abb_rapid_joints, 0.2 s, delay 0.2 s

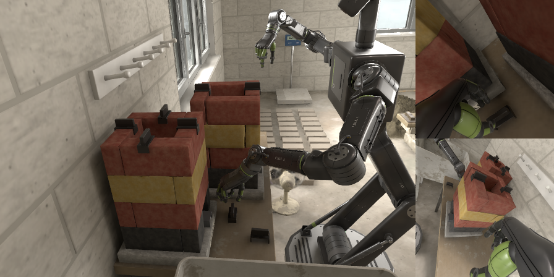R joints 85 83 -51 117 116 -84 -14, 355 -300 463, 0 0 -100, 58 81 0, 44, tips 15 6 125, 15 87 125, 6 44 74, -10 40 66, -21 39 59. L joints 44 56 -70 101 31 -52 57, 500 273 92, -1 0 -100, -100 1 1, 31, tips 15 -24 125, 23 -69 125, 7 -70 125, -10 -41 66, -21 -39 59. Torso joints 462. Base. Camera 414 1215 813, 15 -88 -44, -99 -13 -7
T_ROB_R: MoveAbsJ [84.7,83.1,-51.0,116.8,116.0,-84.3,-14.5], vmax, fine, tool0;
T_ROB_R: g_MoveTo 44.1;
T_ROB_R: Set_thumb [15.1,6.2,124.7];
T_ROB_R: Set_index [15.3,86.7,125.5];
T_ROB_R: Set_middle [6.2,43.8,74.4];
T_ROB_R: Set_ring [-9.9,39.8,66.0];
T_ROB_R: Set_little [-21.4,38.8,59.2];
T_ROB_L: MoveAbsJ [44.2,56.0,-69.8,100.9,30.8,-52.2,57.2], vmax, fine, tool0;
T_ROB_L: g_MoveTo 30.7;
T_ROB_L: Set_thumb [14.7,-23.7,124.6];
T_ROB_L: Set_index [23.4,-69.1,125.2];
T_ROB_L: Set_middle [6.5,-69.7,125.3];
T_ROB_L: Set_ring [-9.6,-40.5,65.7];
T_ROB_L: Set_little [-21.4,-39.1,59.2];
Set_torso [461.6];
Set_base [0.0,0.0,0.0];

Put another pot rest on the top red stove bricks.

T_ROB_R: g_MoveTo 44.3;
T_ROB_R: Set_thumb [15.3,5.6,124.8];
T_ROB_R: Set_index [15.2,87.5,125.5];
T_ROB_R: Set_middle [6.2,43.8,74.6];
T_ROB_R: Set_ring [-10.0,40.0,65.5];
T_ROB_R: Set_little [-21.2,38.7,59.1];
T_ROB_L: MoveAbsJ [42.2,55.0,-69.6,99.9,27.3,-51.8,60.1], vmax, fine, tool0;
T_ROB_L: g_MoveTo 31.0;
T_ROB_L: Set_thumb [14.9,-23.0,124.1];
T_ROB_L: Set_middle [6.5,-70.3,125.6];
T_ROB_L: Set_ring [-9.7,-40.3,66.0];
T_ROB_L: Set_little [-21.2,-39.2,59.3];
Set_base [0.1,0.0,0.0];
